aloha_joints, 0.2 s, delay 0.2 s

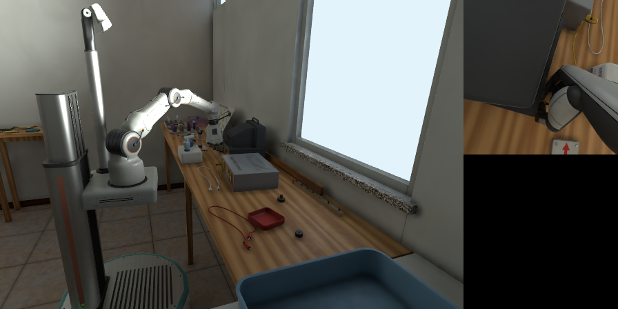R joints -48 55 55 -33 81 135, 610 547 838, 29 51 -81, -15 -81 -56, 0, tips 20 53 154, 26 78 157, 9 64 89, -14 61 79, -31 59 72. Torso joints 462. Base. Camera 241 -1221 1358, 23 93 -30, 97 -24 2
[-0.837, 0.954, 0.959, -0.572, 1.418, 2.355, 0.00, 0.020, 0.053, 0.154, 0.026, 0.078, 0.157, 0.009, 0.064, 0.089, -0.014, 0.061, 0.079, -0.031, 0.059, 0.072, 0.462, 0.000, 0.000, 0.000]

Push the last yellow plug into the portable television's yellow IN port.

[-0.850, 0.929, 1.008, -0.590, 1.384, 2.366, 0.00, 0.025, 0.062, 0.150, 0.028, 0.069, 0.152, 0.009, 0.065, 0.088, -0.014, 0.061, 0.079, -0.031, 0.059, 0.072, 0.462, 0.000, 0.000, 0.000]
